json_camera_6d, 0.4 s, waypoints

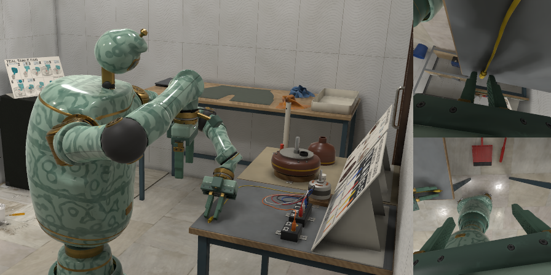R -58 74 1283, -3 96 29, -18 28 -94, 110. L 15 243 1539, -28 83 -47, 93 13 -33, 21. Base. Camera 1519, 3 -96 -29
{"right": {"position": [-0.058, 0.074, 1.283], "rotation": [0.984, 0.080, -0.162, -0.178, 0.280, -0.943], "gripper": 0.110}, "left": {"position": [0.015, 0.243, 1.539], "rotation": [0.218, 0.537, 0.815, 0.934, 0.126, -0.333], "gripper": 0.021}, "base": [0.000, 0.000, 0.000]}

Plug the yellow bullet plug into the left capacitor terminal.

{"right": {"position": [-0.058, 0.074, 1.283], "rotation": [0.984, 0.079, -0.162, -0.178, 0.280, -0.943], "gripper": 0.110}, "left": {"position": [0.015, 0.245, 1.539], "rotation": [0.213, 0.537, 0.817, 0.937, 0.125, -0.326], "gripper": 0.000}, "base": [0.000, 0.000, 0.000]}
